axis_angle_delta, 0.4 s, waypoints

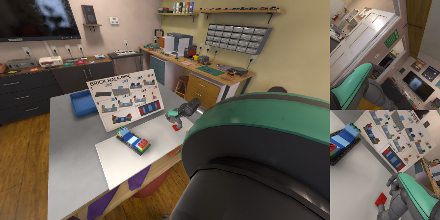R 334 -495 60, -3 -12 -99, 99 -16 -1, 35, tips 15 12 111, 15 81 112, 6 44 74, -10 40 66, -21 39 60. L 281 449 426, 84 -54 -2, -53 -82 -22, 96, tips 15 12 123, 21 -106 124, 4 -106 125, -13 -107 122, -28 -104 102. Base. Head -51 36. Camera 77 -68 554, 48 -63 -62, -78 -63 4

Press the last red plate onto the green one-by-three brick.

right position: -0.5 -2.8 -1.7; rotation: -0.10 0.03 -0.99 13.9; gripper: 3.5; thumb: 0.0 0.1 0.0; index: 0.0 0.0 0.0; middle: 0.1 0.0 -0.2; ring: 0.0 0.1 0.0; little: 0.0 0.1 -0.1
left position: 0.0 0.0 0.0; rotation: 0.36 0.90 0.24 0.2
base: 0.0 0.0 0.0
